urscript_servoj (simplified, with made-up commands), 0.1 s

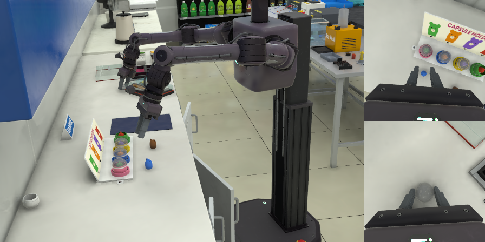R joints 66 68 -63 48 -65 -18 -71, 537 -687 878, 27 -29 -92, -73 -68 0, 49. L joints 114 42 -114 82 -66 2 -46, 653 267 1008, 41 2 -91, 5 -100 0, 29. Torso joints 699. Base. Camera 931 1727 1664, -26 -88 -39, -95 31 -6
right: servoj([1.1509, 1.1954, -1.0983, 0.8366, -1.1326, -0.3141, -1.2389])
right: rq_move(141)
left: servoj([1.9876, 0.7314, -1.9934, 1.4364, -1.1600, 0.0353, -0.8094])
left: rq_move(189)
set_torso([0.699])
set_base([0.000, 0.000, 0.0000])

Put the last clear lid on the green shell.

right: servoj([1.1519, 1.1967, -1.0976, 0.8379, -1.1346, -0.3146, -1.2379])
right: rq_move(150)
set_base([0.000, 0.000, -0.0001])
